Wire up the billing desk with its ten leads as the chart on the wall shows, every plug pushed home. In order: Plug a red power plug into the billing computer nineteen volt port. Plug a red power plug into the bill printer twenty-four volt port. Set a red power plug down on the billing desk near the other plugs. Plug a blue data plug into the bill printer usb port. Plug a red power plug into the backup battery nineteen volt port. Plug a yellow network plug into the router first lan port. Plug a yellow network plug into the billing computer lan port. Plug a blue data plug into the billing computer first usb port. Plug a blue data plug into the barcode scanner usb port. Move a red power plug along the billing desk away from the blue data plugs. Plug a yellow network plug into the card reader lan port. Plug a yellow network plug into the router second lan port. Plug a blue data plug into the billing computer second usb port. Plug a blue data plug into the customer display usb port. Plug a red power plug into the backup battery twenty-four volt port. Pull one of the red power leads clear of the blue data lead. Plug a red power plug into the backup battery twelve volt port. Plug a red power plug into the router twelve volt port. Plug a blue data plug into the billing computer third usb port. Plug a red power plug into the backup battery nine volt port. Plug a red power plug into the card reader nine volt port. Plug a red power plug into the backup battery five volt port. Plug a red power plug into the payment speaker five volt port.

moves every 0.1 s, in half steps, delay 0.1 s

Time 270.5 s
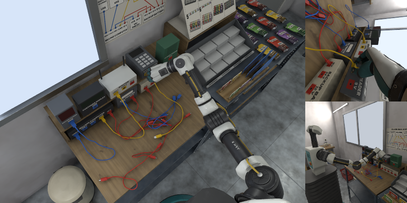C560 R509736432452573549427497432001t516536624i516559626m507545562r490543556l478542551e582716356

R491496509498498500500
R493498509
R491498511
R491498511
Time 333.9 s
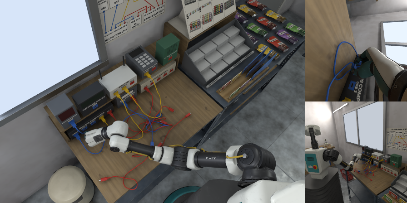C560 R434770359454571554424500435004t516533624i515560626m507545563r490543556l478542551e547744323

hold
hold
R496496504498496500500
R489496513496494500500
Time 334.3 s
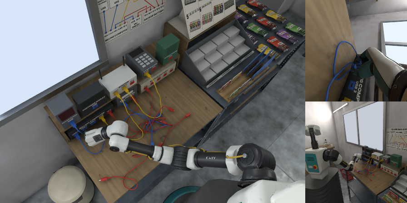C560 R434770360454571554424500435004t516533624i515560626m507545563r490543556l478542551e546743323

R484496520496494500500
R486496517496494500500
R489496511
R493494509
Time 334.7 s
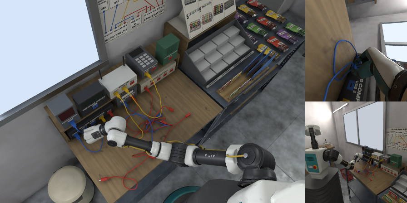C560 R431770363452572550426498432004t516533624i515560626m507545563r490543556l478542551e544740327

R496496504
R497494506500500500500
R496496504t501516495i503483494
Rt501518494i504480493
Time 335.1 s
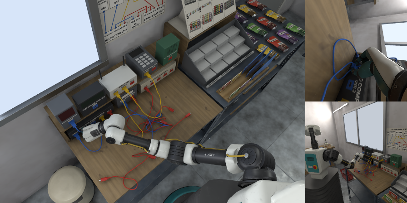C560 R430770364452573549427498432004t516534624i515560626m507545563r490543556l478542551e542737328

Rt501521492i504478491
Rt501523491i504475489
Rt501526490i503473488
R500496502t501527489i505472487
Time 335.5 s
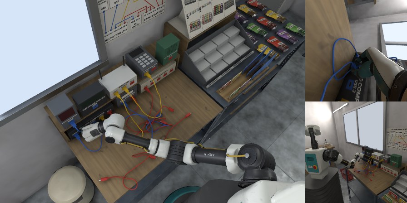C560 R429770365452573549427498432004t517534624i516559626m507545563r490543556l478542551e541737328

hold
hold
R499496506502498498500t503534484i507466482
R499498510502496496500t503535483i507465481
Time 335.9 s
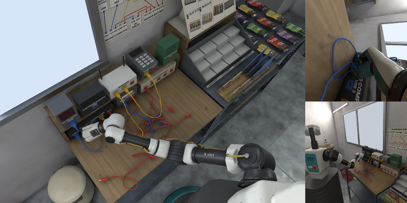C560 R429770365452573549427498432004t517534624i516559626m507545563r490543556l478542551e541737328

R498498516502496496500
R498498522
R496496524
R497498526
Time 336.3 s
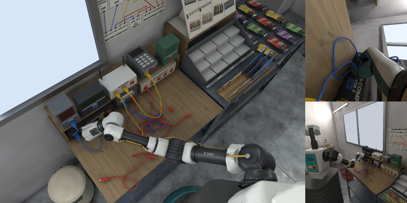C560 R429770366453574548429500430003t518535624i516560626m507545563r490543556l478542551e540735329

R499498526
R500500524t502534483i507463480
hold
R498500516
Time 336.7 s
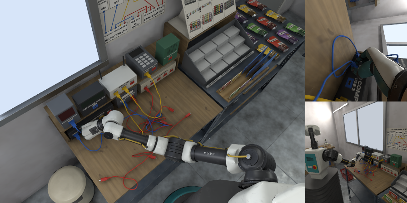C560 R429770367452574547429499429002t519537623i516562626m507545563r490543556l478542551e539733330

R497498506
R498498498
R499498494
R501498492
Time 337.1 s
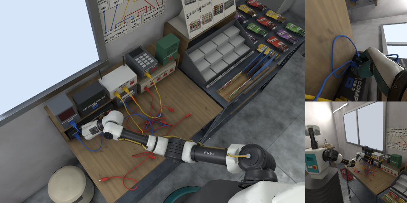C560 R429770367453574548429500430002t518537623i516561626m507545563r490543556l478542551e539734329

hold
R501496494
hold
hold
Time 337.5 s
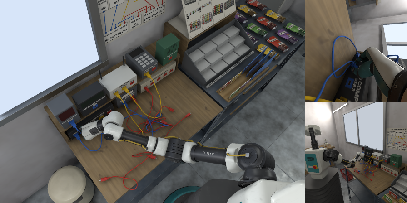C560 R429770366453574548428500430002t518536623i515561626m507545563r490543556l478542551e540735329

Rt502532484
Rt500523490i505472487m500500502r500499502l500499501
Rt499505498i502491496m500499505r500499504l501498505
Rt498491500i500506499m500497508r500497507
Rt498490501i499509500m500499509r500498508
Rt497490501i498509500r500499505
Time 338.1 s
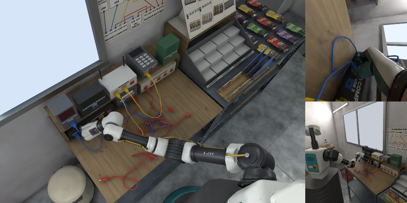C560 R429770366453574548428500430007t517531624i516562625m507543569r490541561l479540555e540735328

Ri499505500r500500502l500500502
Rt500499500i500501500m500500502r500500502
R504494498r500500501
R511478489i500499500l500500502
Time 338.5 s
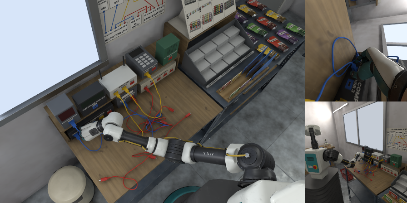C560 R429770366453574548428500430018t515524625i515569625m507543574r490540566l478540557e540735328

R520458476t500501500
R532444459
R545438445l501499501
R556440432
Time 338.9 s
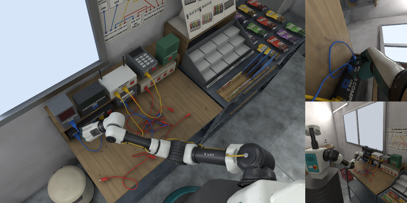C560 R432763362453574548428500430016t515525624i515569625m507543574r490540566l478540559e543739327

R561444426
R561454426
R557462430
R550472439
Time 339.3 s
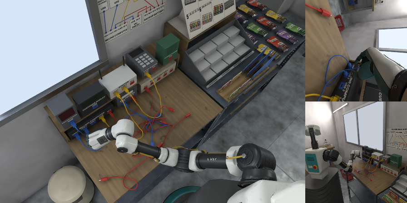C560 R444752348452573548428500430016t515525625i515569625m507543574r490540566l479539560e551748320

R543476448
R534482458
R525486469
R514492481
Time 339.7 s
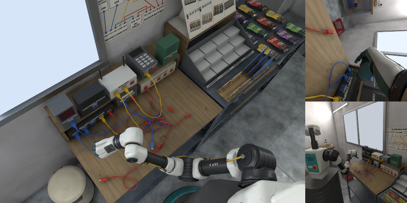C560 R453748337452573548428500430016t515525625i515569625m507543574r490540566l479539560e555752312

hold
hold
hold
hold
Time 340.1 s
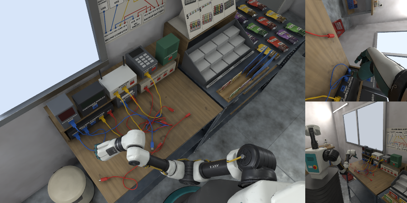C560 R454747335453574548428500430016t515525625i515569625m507543574r490540566l479539560e555752309

B501502498
B505508491
B510515481
B516524472
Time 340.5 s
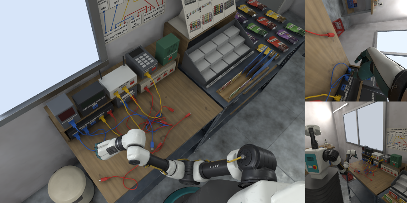C560 R455747337454574550426500432016t515525625i515569625m507543574r490540566l479539560e554752307

R497498492 B521531463
B526538454
B530544446
B534549439
